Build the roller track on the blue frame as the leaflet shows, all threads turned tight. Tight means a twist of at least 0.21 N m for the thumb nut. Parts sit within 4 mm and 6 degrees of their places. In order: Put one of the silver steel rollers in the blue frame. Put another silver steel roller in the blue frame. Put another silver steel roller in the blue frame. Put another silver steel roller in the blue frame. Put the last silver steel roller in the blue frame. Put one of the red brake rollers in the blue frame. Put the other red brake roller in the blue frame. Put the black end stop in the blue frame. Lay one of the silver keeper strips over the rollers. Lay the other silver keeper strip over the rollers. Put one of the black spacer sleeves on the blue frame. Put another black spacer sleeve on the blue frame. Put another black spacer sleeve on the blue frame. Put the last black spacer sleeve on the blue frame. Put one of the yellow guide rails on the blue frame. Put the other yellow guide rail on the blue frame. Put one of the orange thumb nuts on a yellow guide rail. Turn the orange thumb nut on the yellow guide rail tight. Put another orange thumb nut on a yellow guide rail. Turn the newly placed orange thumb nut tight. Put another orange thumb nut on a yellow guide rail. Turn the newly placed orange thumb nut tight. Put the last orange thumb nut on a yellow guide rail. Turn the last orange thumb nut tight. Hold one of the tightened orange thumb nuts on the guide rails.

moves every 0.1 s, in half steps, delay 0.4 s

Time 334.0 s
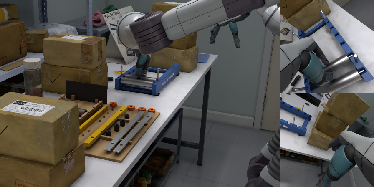C520 R615610756500600500419500559119t521486652i530630654m506630655e725600687 L509638692493598481465480408013t521466653i523422655m509444578e515562568

hold
Lt500501500
Lt500501500i500499500
Lt500503500i499498500
Li499497500
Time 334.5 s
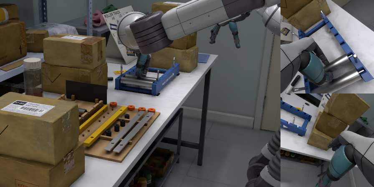C520 R615610756500600500419500559119t521486652i530630654m506630655e725600687 L510639692493598481465480408015t521468653i523420655m509444578e515562568

Lt500503500i500498500
Lt500503500
L499494502t500503500
L500478504t500504500i500501500
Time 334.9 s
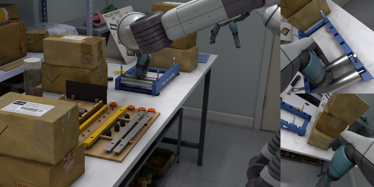C520 R615610756500600500419500559119t521486652i530630654m506630655e725600687 L509639692493598481465480408016t521468653i523418655m509444578e515562568

L498460499
L484452478502498501500t500500501i499499499m500501504
L466454451t500497501m500500507
L450464425504500497500i500498500m500500507e486478426
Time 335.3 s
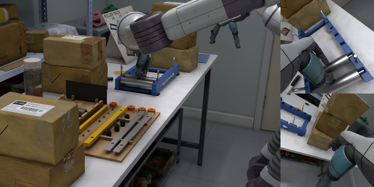C520 R615610756500600500419500559119t521486652i530630654m506630655e725600687 L509638692493598481465480408019t521470653i523417655m509444578e515562568

L441470409504500497500m500501505e489480411
L435476402505500498500m500500503e493484407
L437478403506500496500m500500503e499490410
L434478404m500500503e503488414
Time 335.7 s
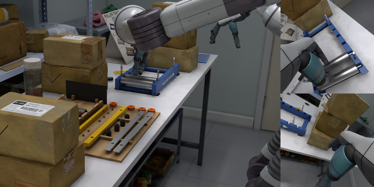C520 R615610757500600500419500559119t521486652i530630654m506630655e725600687 L504628684493598483466481408019t521470654i523416654m509445584e512557559

L434482404504500497500m500500503e505490420
L432486405506500496500m500500503e509490426
L429492406506498496500m500500503e511492429
L425494408505498498500e513492439
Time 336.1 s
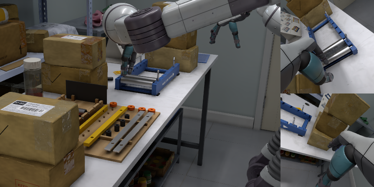C520 R615610756500600500419500559119t521486652i530630654m506630655e725600687 L492624667494599487466486407018t521469654i523415655m509445588e511555544

L425502408505500498500m500500502e511498447
L425500408506500496500e511498452
L425500408506498496500e510496458
L425498408505498498500
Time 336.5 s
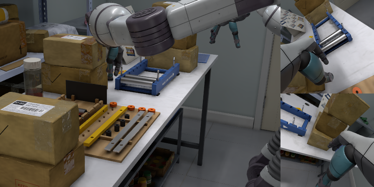C520 R615610756500600500419500559119t521486652i530630654m506630655e725600687 L478621648496600491466490406018t521469654i523415655m509446591e513553529

L424500407504500500500
L425502408503500499500
L426504411504500497500e502494487
L431516415504500497500e499496497
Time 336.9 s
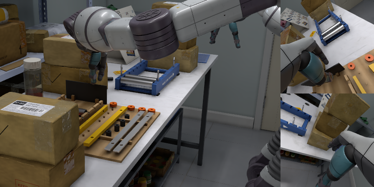C520 R615610756500600500419500559119t521486652i530630654m506630655e725600687 L461621627498600496467496406018t521469654i523415655m509446593e516552516

L437530425e499502506
L460542451e501512512
L480544477e503514513
L494528495499500502500
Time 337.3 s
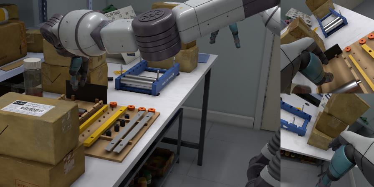C520 R615610756500600500419500559119t521486652i530630654m506630655e725600687 L446622609500600500466500406018t521469654i523415655m509446593e516552513

hold
L500498500
hold
L500508500t500499500i500501500
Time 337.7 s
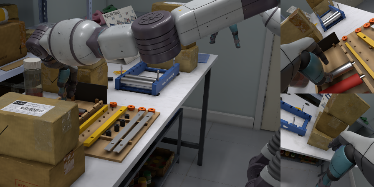C520 R615610756500600500419500559119t521486652i530630654m506630655e725600687 L440630602500600500466500406018t521469654i523415655m509446593e517554516

L498528499
L498544499
L498544499498498499500
L498532499
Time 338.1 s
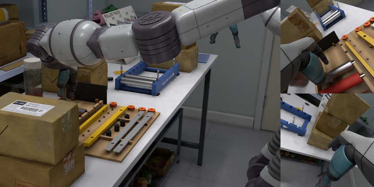C520 R615610756500600500419500559119t521486652i530630654m506630655e725600687 L440630602500600500466500406018t521469654i523415655m509446593e517554516

L500522500500500500500
L501520498
L500516500
L500516500
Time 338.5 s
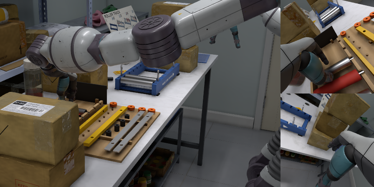C520 R615610756500600500419500559119t521486652i530630654m506630655e725600687 L440638602500600499467500406017t521468654i523416655m509446593e517558519

L500510500
hold
Lt500502500
hold
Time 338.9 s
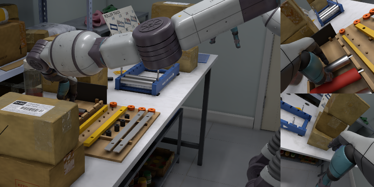C520 R615610756500600500419500559119t521486652i530630654m506630655e725600687 L440641601500600500467500406016t521467653i523416655m509446593e517559520

Lt500503500
Lt500503500
hold
Lt500503500
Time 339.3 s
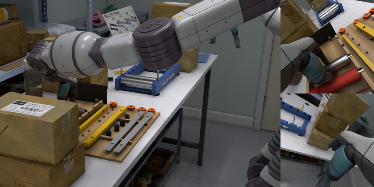C520 R615610756500600500419500559119t521486652i530630654m506630655e725600687 L440642602500600500467500406015t521466653i523416655m509446593e517560520

hold
Lt500503500
Lt500504501
hold
